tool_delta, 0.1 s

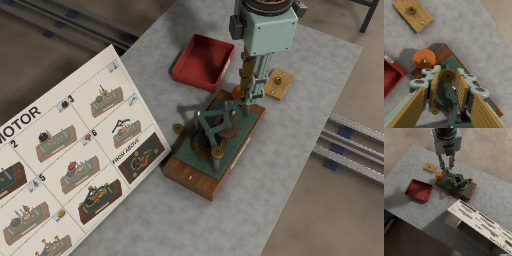R 134 690 603, 0 100 0, 21 0 -98, 32. Camera 834, 0 81 58, 100 0 0

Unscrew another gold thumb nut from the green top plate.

R500500500500500536500
